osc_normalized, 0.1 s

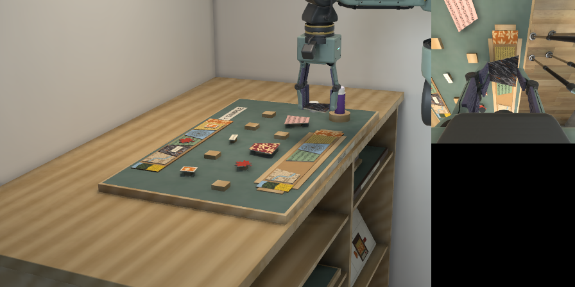R 509 -153 116, 0 0 -100, -99 15 0, 55. Camera 261 1292 527, 31 -89 -33, -95 -31 -4

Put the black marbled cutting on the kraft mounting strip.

[0.015, 0.128, -0.031, 0.000, 0.000, 0.000, 0.24]
